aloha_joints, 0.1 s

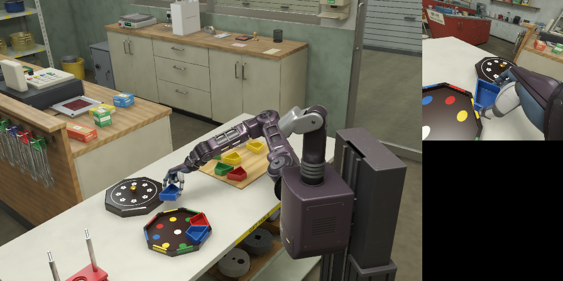R joints 58 104 -75 111 65 -29 75, 424 -453 104, 33 35 -88, 77 -63 3, 37, tips 12 6 105, 12 73 105, 5 38 52, -9 36 47, -18 35 43. Torso joints 589. Base. Camera 450 930 1013, -12 -88 -46, -99 16 -5
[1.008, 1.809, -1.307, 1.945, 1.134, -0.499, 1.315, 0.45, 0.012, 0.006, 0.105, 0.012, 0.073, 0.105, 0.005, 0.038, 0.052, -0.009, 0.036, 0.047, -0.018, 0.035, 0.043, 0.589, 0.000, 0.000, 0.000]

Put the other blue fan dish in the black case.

[0.973, 1.744, -1.242, 1.912, 1.355, -0.482, 1.007, 0.26, 0.013, 0.024, 0.104, 0.014, 0.055, 0.104, 0.005, 0.038, 0.053, -0.009, 0.036, 0.047, -0.018, 0.035, 0.043, 0.589, 0.000, 0.000, 0.000]
